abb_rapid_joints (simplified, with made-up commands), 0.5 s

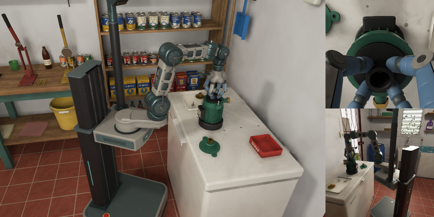R joints -13 -27 8 94 -1 78 -32, 492 272 212, -1 0 -100, 28 96 0, 32, tips 0 -26 157, 26 0 157, 0 25 158, -25 0 157. Torso joints 581. Base. Camera 589 -1018 927, -25 80 -54, 95 31 1
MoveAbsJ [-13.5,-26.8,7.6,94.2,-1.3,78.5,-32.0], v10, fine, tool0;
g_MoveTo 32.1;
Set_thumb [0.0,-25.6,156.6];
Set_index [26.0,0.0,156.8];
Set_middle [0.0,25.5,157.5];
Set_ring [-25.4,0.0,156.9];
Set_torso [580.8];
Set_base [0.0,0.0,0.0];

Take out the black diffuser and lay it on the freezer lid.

MoveAbsJ [-9.9,-25.7,2.8,93.1,-1.7,79.2,-36.3], v150, fine, tool0;
g_MoveTo 17.4;
Set_thumb [0.0,-6.6,147.6];
Set_index [-2.6,0.0,140.7];
Set_middle [0.0,-5.5,140.0];
Set_ring [3.3,0.0,140.7];
